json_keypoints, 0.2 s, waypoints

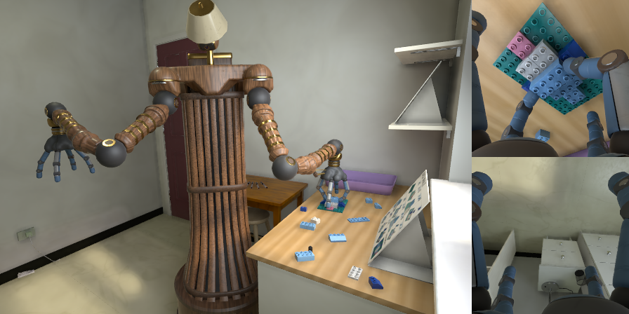R 230 -702 285, 0 0 -100, 98 17 0, 195, tips 0 -110 179, 109 0 179, 0 109 179, -109 0 179. L 175 621 47, 0 0 -100, -58 -81 0, 56, tips 0 38 177, 116 0 177, 1 -38 178, -116 0 177. Base. Camera 1487 -11 566, -98 8 -20, 9 100 -4
{"right": {"points": [229.6, -702.3, 404.9, 123.5, -720.8, 284.9, 335.6, -683.5, 284.9], "thumb": [0.0, -109.6, 178.9], "index": [109.4, 0.0, 179.0], "middle": [0.0, 109.4, 179.0], "ring": [-109.4, 0.0, 179.0]}, "left": {"points": [175.4, 620.3, 166.6, 153.2, 589.6, 46.6, 197.7, 651.7, 46.7], "thumb": [0.0, 38.1, 177.2], "index": [115.6, 0.0, 176.7], "middle": [0.7, -37.9, 177.7], "ring": [-115.7, 0.0, 177.2]}, "base": [0.0, 0.0, 0.000]}

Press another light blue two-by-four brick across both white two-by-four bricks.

{"right": {"points": [229.9, -701.2, 406.1, 123.8, -719.8, 286.1, 336.0, -682.4, 286.1]}, "left": {"points": [174.9, 620.4, 163.7, 156.7, 594.7, 43.7, 193.4, 646.0, 43.8], "thumb": [0.0, 37.1, 177.2], "index": [115.2, 0.0, 176.9], "middle": [0.7, -37.9, 178.7], "ring": [-116.3, 0.0, 176.9]}, "base": [0.1, -0.1, 0.000]}
